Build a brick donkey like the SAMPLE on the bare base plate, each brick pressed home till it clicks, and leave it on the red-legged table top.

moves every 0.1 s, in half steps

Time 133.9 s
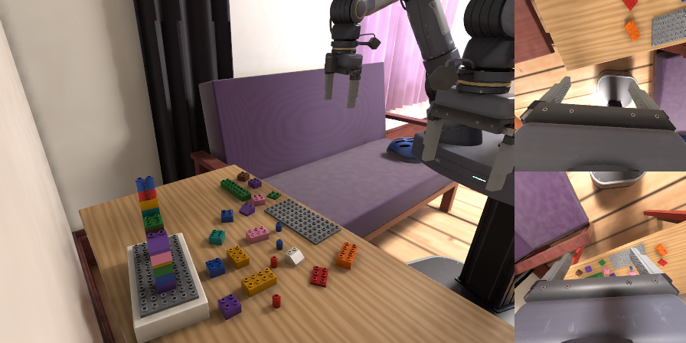C525 R556545463500600500530500405110e615464510 L580552361500600500470500595110e653467370

R502498501 L502498501
B504500500
B513500501
R500500500 B527499501
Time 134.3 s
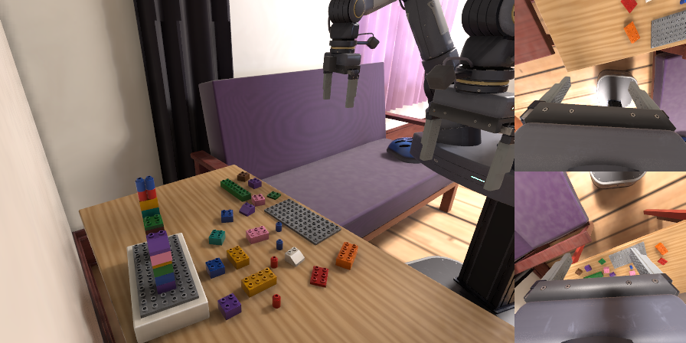C525 R553544462500600500530500405110e613464509 L577552361500600500470500595110e651467370

B540499502
B552498502
B559498503
B564498503
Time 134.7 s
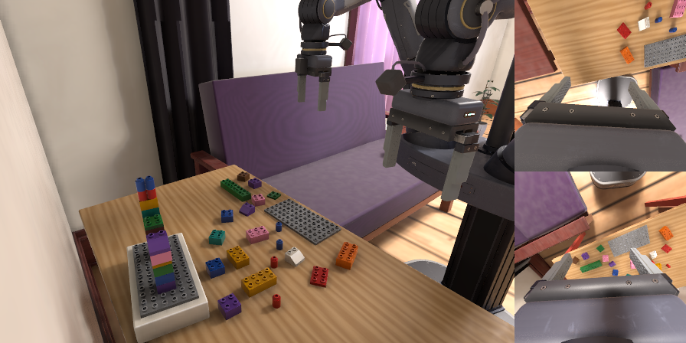C525 R531545455500600500531500405110e593464503 L556552354500600500469500595110e633467364

B565498503
B565498503
B562498503
B552499502
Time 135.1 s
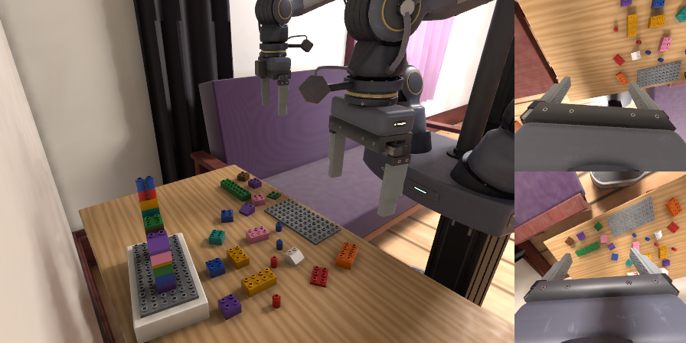C525 R506545447500600500532500405110e567464496 L532552345500600500468500595110e608467357

B542499502
B530499502
B518499501
hold
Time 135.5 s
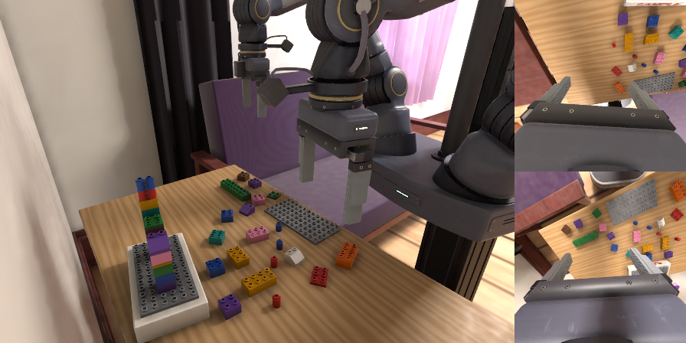C525 R496545443500600500532500405110e555463492 L521552342500600500468500595110e596467353

hold
hold
hold
hold
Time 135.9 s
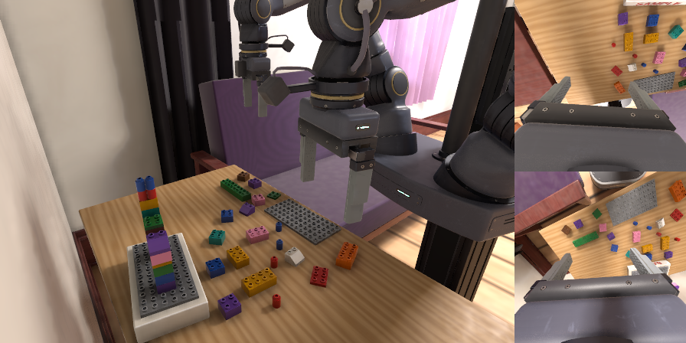C525 R496545444500600500532500405110e554464491 L522552342500600500468500595110e595467353

R502498501 L489502507498500503500
L476502518497502510500
L454508531493504519500
L436512539493506528500
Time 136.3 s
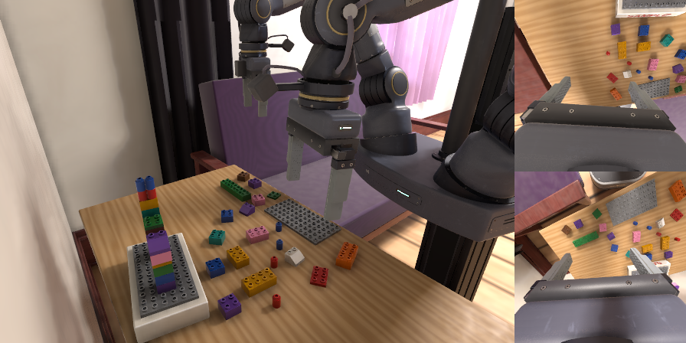C525 R496545444500600500532500405110e554464491 L515554346491600497470500595110e594467354

L422514547490508538500
L415514550487510546500
L413514551487510550500
L414512549487510550500
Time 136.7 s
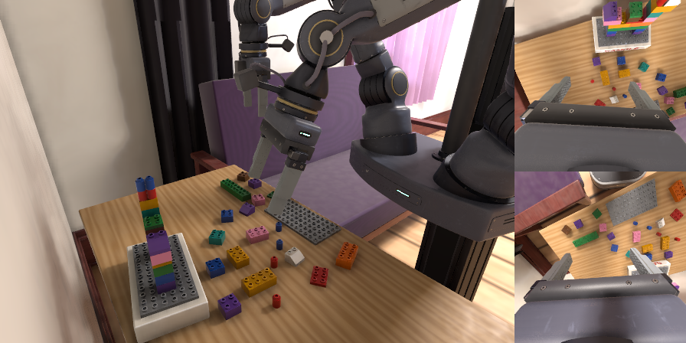C525 R496545444500600500532500405110e554464491 L497557356460591490476500597110e591467358

L417510551489510547500
L429508547492508537500
L444506537496506528500
L463504525497504517500
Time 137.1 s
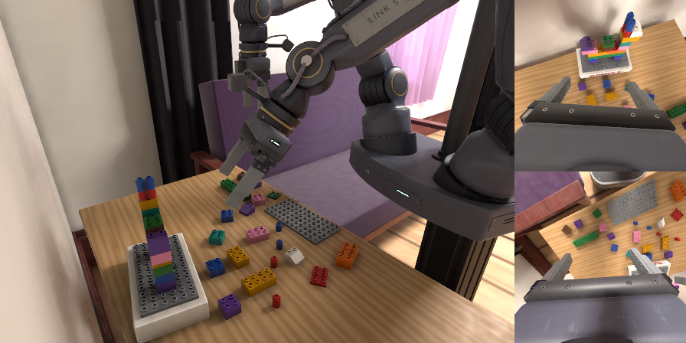C525 R496545444500600500532500405110e554464491 L483559364440579488481500598110e584468366

L481502512
hold
hold
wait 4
L504496500
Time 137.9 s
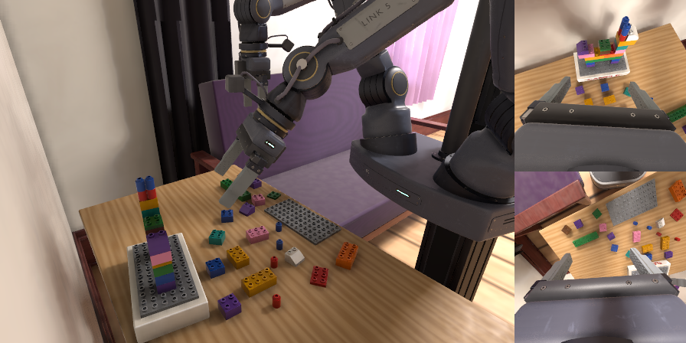C525 R496545444500600500532500405110e554464491 L482559365438578488482500598110e582468368

hold
hold
hold
R501512505500492500460
R502526513500484500460
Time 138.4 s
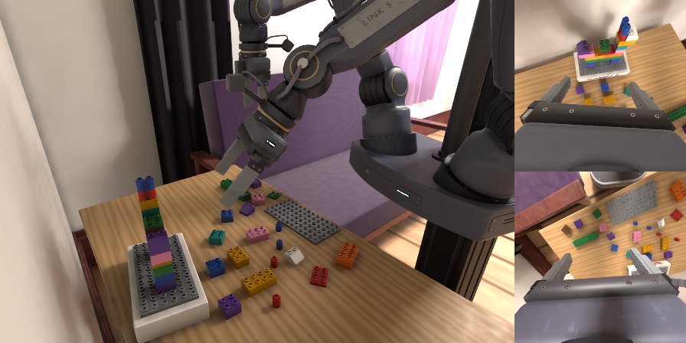C525 R496545444500600500534500406110e554464492 L482559365438578488482500598110e582468368

R501542522500470500460
R501552526500456500500
R502564533500440500460
R501568535499430502468
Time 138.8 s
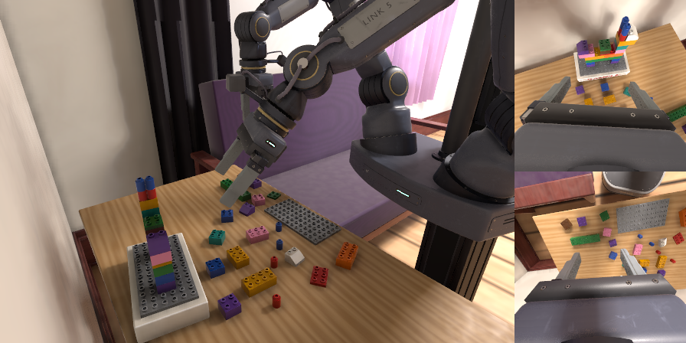C525 R496556449501600500560500420070e552465494 L482559365438578488482500598110e582468368

R502566533499424502500
R501564531500422500500
R501560531500424500500
R501560531500424500500
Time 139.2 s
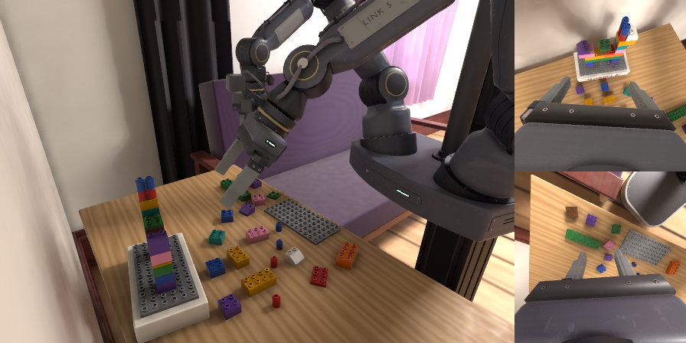C525 R496570456500600500593500463050e547469497 L482559365438578488482500598110e582468368

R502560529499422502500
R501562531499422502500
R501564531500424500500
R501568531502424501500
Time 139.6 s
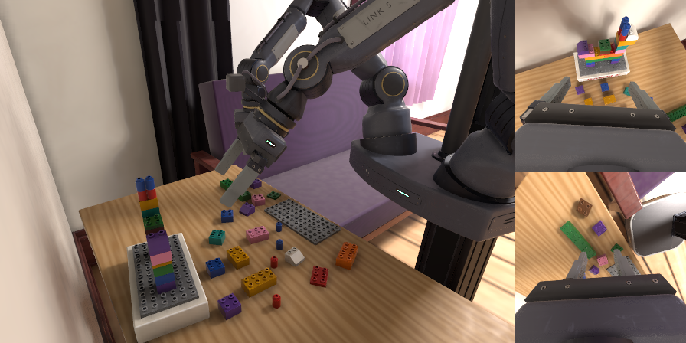C525 R495583462500600500599500516050e541474502 L482559365438578488482500598110e582468368

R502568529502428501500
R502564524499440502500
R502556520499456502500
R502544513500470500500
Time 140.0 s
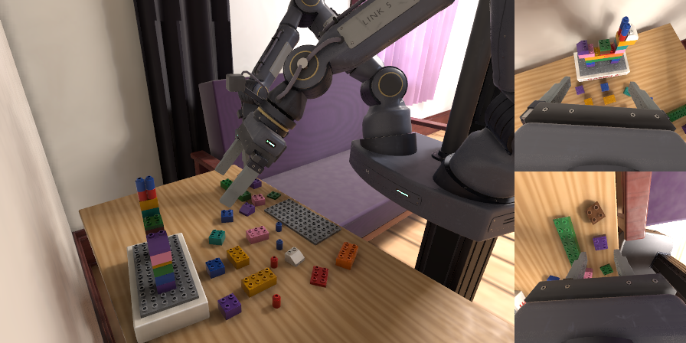C525 R495597467500600500582500557050e535481505 L482559366438578488482500598110e582468368

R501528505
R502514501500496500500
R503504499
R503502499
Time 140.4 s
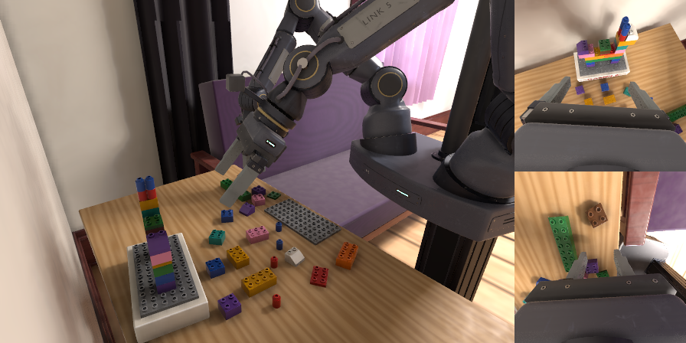C525 R495601468500600500578500562050e533484505 L482559365438578488482500598110e582468368

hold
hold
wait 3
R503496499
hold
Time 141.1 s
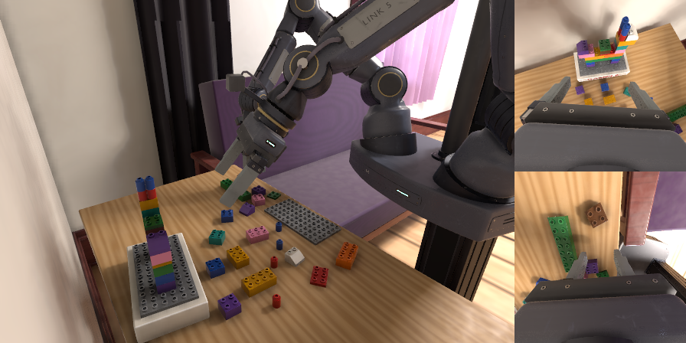C525 R495601468500600500578500562050e533484505 L482559366438578488482500598110e582468368

hold
hold
R505494487500500500492
R509488473500498500500
R511484453500496500500
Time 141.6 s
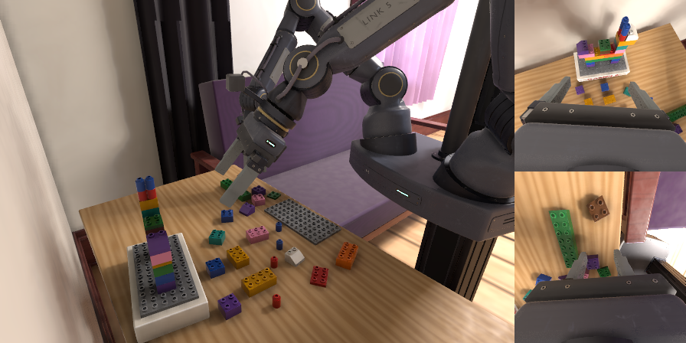C525 R496600464500600500578500563048e533483504 L482559366438578488482500598110e582468368

R512486440499496502500
R511496444500496500500
R510508459
R505512480
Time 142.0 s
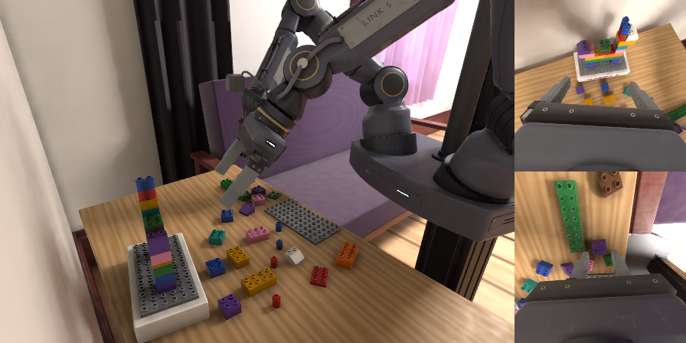C525 R498600454500600500576500565042e531484498 L482559365438578488482500598110e582468368

R503510495
R502506501
hold
hold
hold
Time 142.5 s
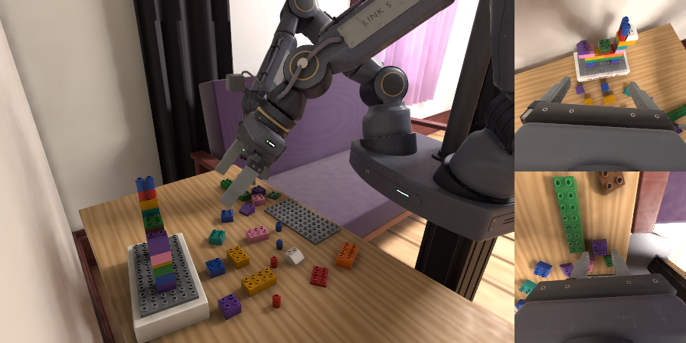C525 R498601454500600500576500564042e530485497 L482559365438578488482500598110e583468368

R500508500
R499518502499498502500
R501532503
R502540501
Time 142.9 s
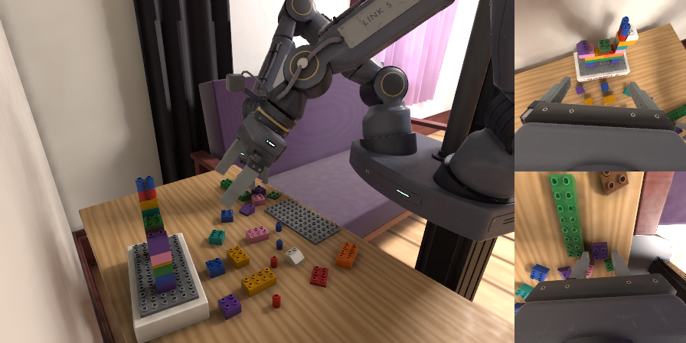C525 R498606455500600499576500565042e528487496 L482559365438578488482500598110e582468368

R502534501
R502522501502500501460
R500508500502500501460
R501502498500500500460
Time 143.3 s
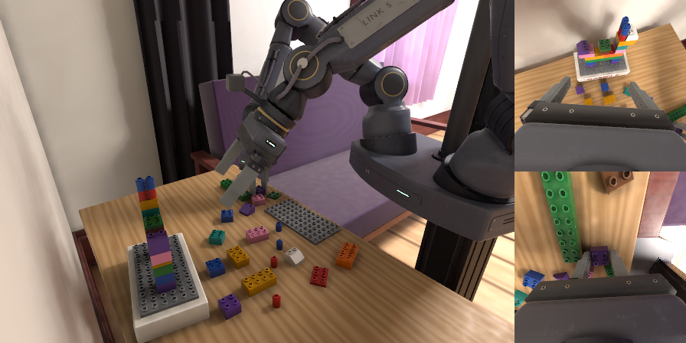C525 R498611454500600500576500565031e525490494 L482559365438578488482500598110e583468368

R503500499500500500463
R503500499
hold
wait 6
R502486501 L502512492502498497460
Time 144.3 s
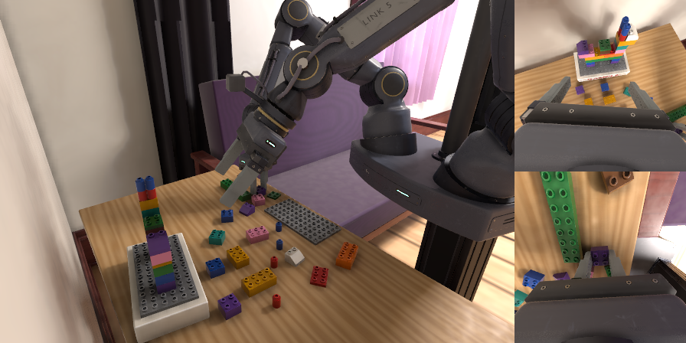C525 R498611454500600500576500565030e525490494 L482559365438578488482500598110e582468368

R503470499 L504526486502494492460
R508450491 L504546472504490481460
R517438478500502500500 L506562466506484473500
R535444456e524470491 L508576458509480464460
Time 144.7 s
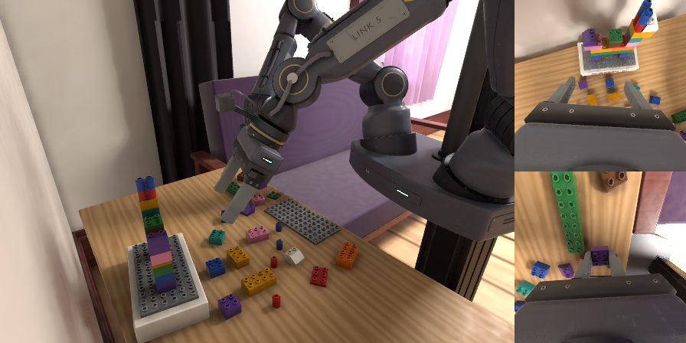C525 R499602453500600500576500565030e530484495 L482568361449585487475500597085e577473365

R551458435500504500500 L510582459513476457465
R567480416500504500500 L509582457517474454500
R574498409500504500500 L510582459519472455500
R568518419500504500500 L511580465519476460500
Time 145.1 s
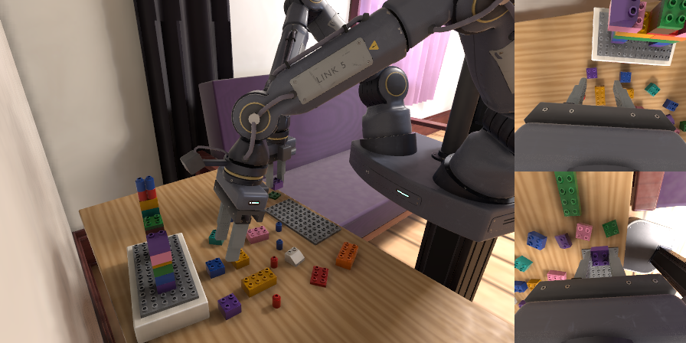C525 R512597437499600500578500563030e532480486 L484585352480597491458500591050e564488358

R551532435 L510578471517478466500
R532540461 L508564479512484475500
R515540481 L504548489509490484500
R506528497 L502528497
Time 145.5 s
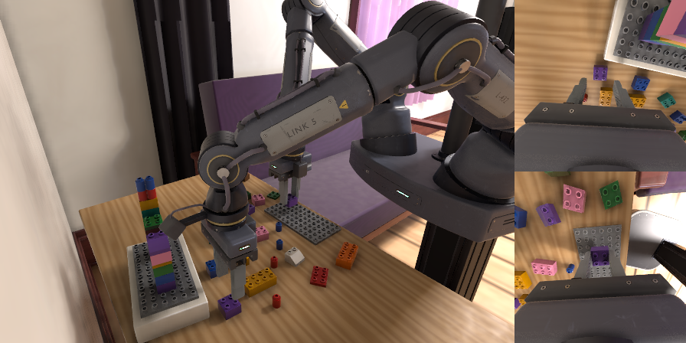C525 R519604428499600500579500562030e530484475 L485599347499600500447500585050e556505355

R502516501 L503516499
L502504501
hold
hold
hold
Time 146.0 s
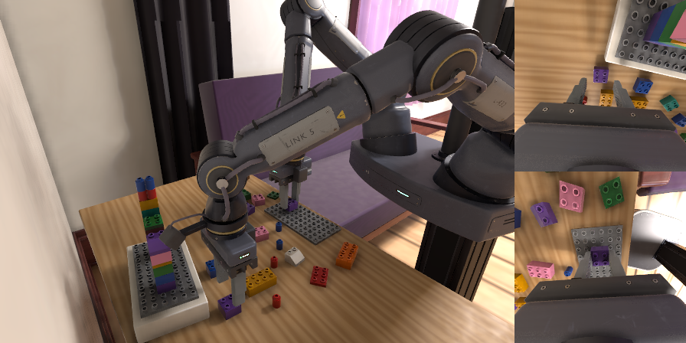C525 R519606428499600500579500562030e529485474 L485601347500600500447500585050e555506355

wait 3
R498500499 L498508499500498500500
R497502498 L497520498
R498504499 L498534499
R500504500 L500540500500500500460
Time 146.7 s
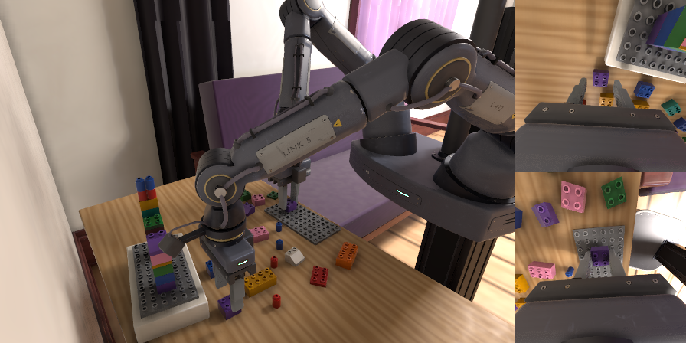C525 R518607427499600500579500562030e529485473 L484605347500600500446500584050e554509355

R502504501 L500536500500500500460
R502506501 L500524500500500500460
R502508501 L501508503500500500460
R502510501
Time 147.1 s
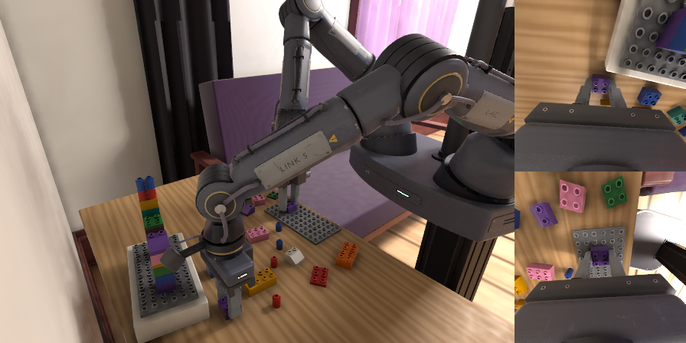C525 R518608427499600500579501562030e528486473 L484610347500600500446500584031e552513355

R502514501
R502520501
R502518501
hold
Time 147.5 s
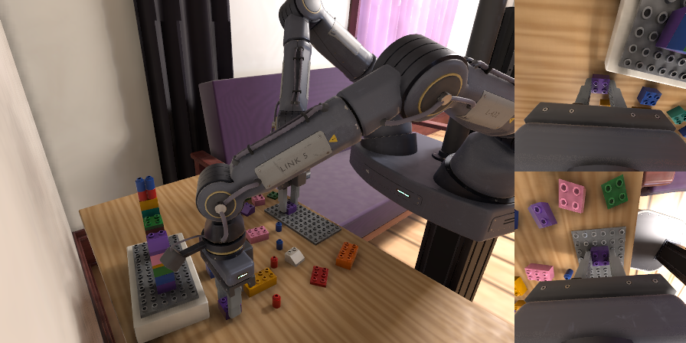C525 R518609427499600500579501562030e528487472 L484610347500600500446500584031e552513355

R502520501 L502502501
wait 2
R502510501500500500510
R502502501
R502500501
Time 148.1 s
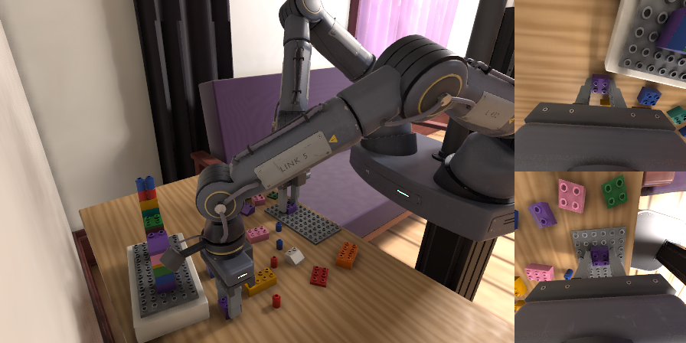C525 R518609427499600500579500562038e528487472 L484610347500600500446500584031e552513355

L503500502
R502496501 L503488502
L505474503500502500500
L513452514499510502500
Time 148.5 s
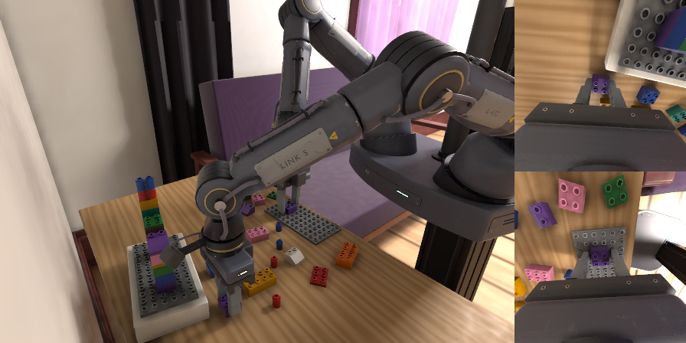C525 R518609427499600500579500562040e528487472 L484608347500600500446500584031e553511355

R502496501 L524444530500522500500
R502484501 L543444553500536500500
R500470500500502500500 L562460573500548500500
R491458499500504500500 L576472592500560500500e537430508
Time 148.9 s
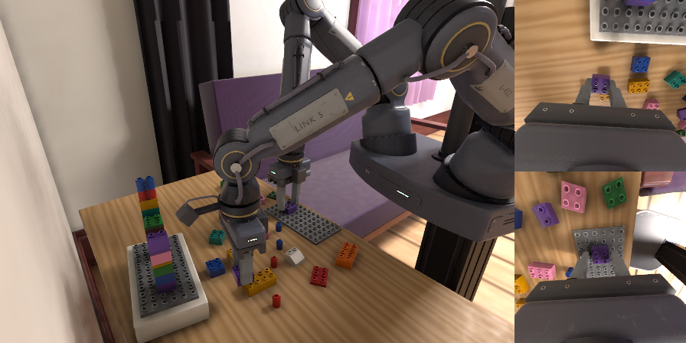C525 R518606427499600500579500561040e529485474 L492598357500600500467500595031e559497357

R474454497500510500500 L583484601499568497500e534444508
R445460491500522500500 L583492601499574497500
R416470486500532500509 L582498598501576498500
R390480483500544500500 L584498599501578498500
